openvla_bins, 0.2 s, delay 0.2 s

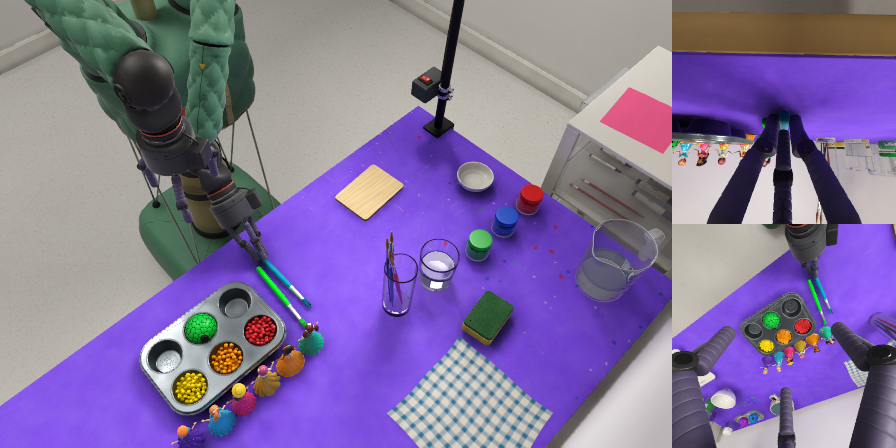R -248 -52 981, 2 57 82, 73 -57 37, 102. L -165 66 1288, 46 84 30, 42 -50 75, 13. Camera 1860, -2 -57 -82

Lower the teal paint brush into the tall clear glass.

128 128 128 128 128 128 255 129 118 112 129 128 129 0
